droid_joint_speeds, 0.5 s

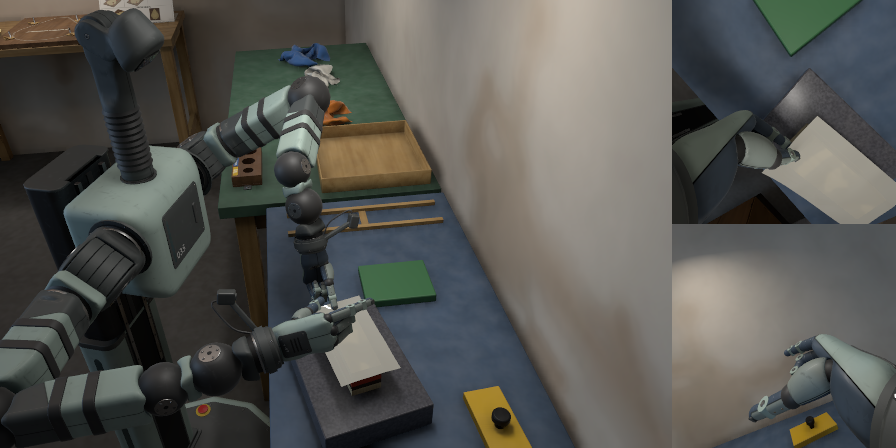R joints 141 89 40 122 -7 -1 -23, 512 -240 307, 38 91 -14, 87 -30 40, 56, tips 13 -7 104, 13 85 105, 5 37 63, -9 34 56. L joints 121 15 74 114 55 -8 138, 445 -54 122, 49 -70 -51, 29 -42 86, 0, tips 13 -33 106, 14 -44 106, 6 -37 55, -8 -35 49. Torso joints 739. Base. Camera 663 -839 874, -21 80 -57, 97 23 -3

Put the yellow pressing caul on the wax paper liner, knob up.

[-0.41, -0.76, -0.12, -0.33, -0.29, 0.55, 0.32, 0.56, 0.000, 0.022, 0.001, 0.000, -0.022, 0.001, 0.000, 0.000, 0.000, 0.000, 0.000, 0.000, 0.01, 0.03, 0.00, 0.04, 0.00, 0.01, 0.01, 0.59, -0.001, 0.040, -0.003, -0.003, -0.041, -0.004, 0.000, 0.001, 0.011, 0.000, 0.002, 0.007, 0.000, 0.000, 0.000, 0.000]
